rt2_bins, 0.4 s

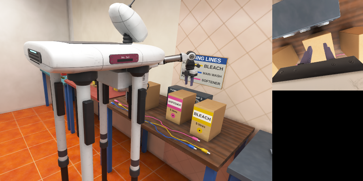R 793 -22 290, 13 -1 -99, -6 -100 0, 38. Base. Camera -403 -700 624, 65 70 -30, 74 -67 5

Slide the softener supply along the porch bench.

0 159 133 109 129 173 138 166 128 128 128
